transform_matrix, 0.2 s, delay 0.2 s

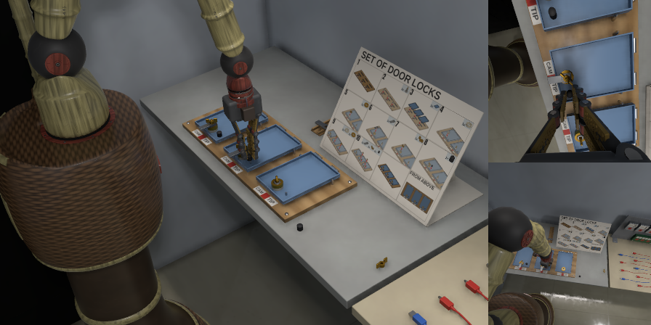R 442 -26 885, 0 0 -100, 100 8 0, 12. Base. Camera 86 -1443 1959, 19 77 -61, 95 -31 -10
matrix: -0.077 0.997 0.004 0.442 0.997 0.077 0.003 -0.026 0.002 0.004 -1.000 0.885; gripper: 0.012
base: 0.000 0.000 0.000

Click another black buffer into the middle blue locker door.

matrix: -0.079 0.997 0.002 0.444 0.997 0.079 0.002 -0.028 0.002 0.002 -1.000 0.884; gripper: 0.000
